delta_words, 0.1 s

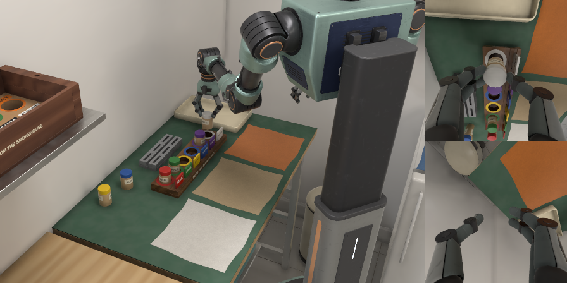R 381 942 1822, -17 94 28, -86 0 -51, 44, tips 0 -31 146, 12 30 146, -12 30 147. L -1 976 1734, -1 100 0, 91 1 -42, 32, tips 0 24 145, 12 -24 147, -12 -24 146. Base. Camera 1106, 1 54 84, 100 -2 0

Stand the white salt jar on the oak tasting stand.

R right 0 open 1t500501500i500500500m500501500 L right 1 down 20 tipaway 0 close 15t500485495i500512496m500513496 B500500500
